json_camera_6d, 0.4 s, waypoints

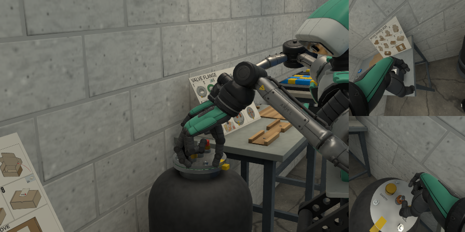R 87 72 1512, -1 100 5, -97 -2 26, 28, tips 16 17 107, 16 76 107, 6 44 74, -10 40 66, -21 39 59. L 62 101 920, 4 96 26, 98 1 -18, 44, tips 15 -17 125, 24 -76 125, 6 -77 125, -10 -40 66, -22 -39 60. Base. Camera 567, -3 -97 -26
{"right": {"position": [0.087, 0.072, 1.512], "rotation": [-0.260, 0.045, -0.964, -0.965, -0.025, 0.259], "gripper": 0.028, "thumb": [0.016, 0.017, 0.107], "index": [0.016, 0.076, 0.107], "middle": [0.006, 0.044, 0.074], "ring": [-0.010, 0.040, 0.066], "little": [-0.021, 0.039, 0.059]}, "left": {"position": [0.062, 0.101, 0.920], "rotation": [0.180, -0.265, 0.947, 0.983, 0.014, -0.183], "gripper": 0.044, "thumb": [0.015, -0.017, 0.125], "index": [0.024, -0.076, 0.125], "middle": [0.006, -0.077, 0.125], "ring": [-0.010, -0.040, 0.066], "little": [-0.022, -0.039, 0.060]}, "base": [0.000, 0.000, 0.000]}

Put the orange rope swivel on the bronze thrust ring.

{"right": {"position": [0.086, 0.070, 1.512], "rotation": [-0.261, 0.046, -0.964, -0.965, -0.019, 0.260], "gripper": 0.028, "thumb": [0.017, 0.016, 0.109], "index": [0.016, 0.078, 0.111], "middle": [0.006, 0.044, 0.076], "ring": [-0.010, 0.040, 0.065], "little": [-0.022, 0.040, 0.059]}, "left": {"position": [0.062, 0.101, 0.920], "rotation": [0.180, -0.264, 0.947, 0.983, 0.014, -0.183], "gripper": 0.044, "thumb": [0.015, -0.017, 0.125], "index": [0.024, -0.076, 0.125], "middle": [0.006, -0.077, 0.125], "ring": [-0.010, -0.040, 0.067], "little": [-0.021, -0.040, 0.059]}, "base": [0.000, 0.000, 0.000]}
